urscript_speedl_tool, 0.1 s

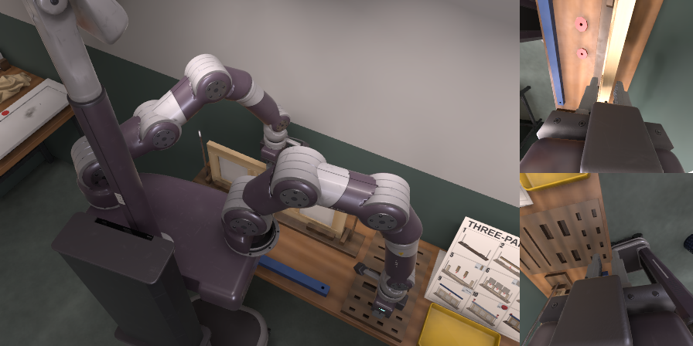R 307 1125 421, 0 100 0, -49 0 -87, 21. L 30 1039 847, -1 100 0, 49 1 87, 32. Base. Camera 1276, -1 78 62, 100 2 0

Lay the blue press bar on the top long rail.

speedl(in_tool([0.000, 0.000, 0.000, 0.00, 0.00, 0.00]), a=5) # right
rq_move(198) # right
speedl(in_tool([-0.001, -0.150, -0.034, 0.00, 0.00, 0.00]), a=5) # left
rq_move(109) # left
set_base([0.000, 0.000, 0.00])
